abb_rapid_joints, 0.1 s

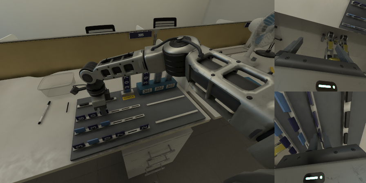R joints 91 3 -109 70 98 -73 -24, 480 25 43, 0 0 -100, 100 0 0, 18. L joints 143 79 -106 125 120 -113 50, 280 320 303, 0 0 -100, 0 -100 0, 110. Torso joints 321. Base. Head -18 42. Camera 120 -26 461, 71 -23 -67, -31 -95 0
T_ROB_R: MoveAbsJ [91.1,3.1,-108.7,70.1,97.8,-72.9,-24.2], vmax, fine, tool0;
T_ROB_R: g_MoveTo 17.9;
T_ROB_L: MoveAbsJ [142.7,79.2,-106.3,124.9,119.6,-113.0,50.5], vmax, fine, tool0;
T_ROB_L: g_MoveTo 110.0;
Set_torso [320.7];
Set_base [0.0,0.0,0.0];
Set_head [-17.9,42.1];

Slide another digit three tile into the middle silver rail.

T_ROB_R: MoveAbsJ [91.2,3.1,-108.7,70.2,97.8,-72.8,-24.2], vmax, fine, tool0;
Set_base [0.0,0.1,0.0];
